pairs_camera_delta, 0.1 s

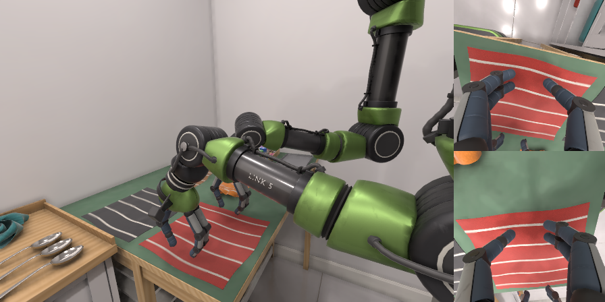R 10 160 620, 5 97 24, 83 9 -56, 46, tips 0 -32 145, 12 31 147, -12 31 147. L -95 204 464, 5 97 24, -91 -5 41, 45, tips 0 31 146, 12 -31 147, -12 -31 147. Base. Camera 1127, -4 -97 -25

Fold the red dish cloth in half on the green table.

R: position x=+2 y=+12 z=+3 grip=+1 thumb thumb_x=+0 thumb_y=+0 thumb_z=+0 index index_x=+0 index_y=+1 index_z=+0 middle middle_x=+0 middle_y=+1 middle_z=+0 | L: position x=+1 y=+12 z=+1 thumb thumb_x=+0 thumb_y=+0 thumb_z=+0 index index_x=+0 index_y=+0 index_z=+0 middle middle_x=+0 middle_y=+0 middle_z=+0 | base forward=+0 left=+0 turn_left=+0.0
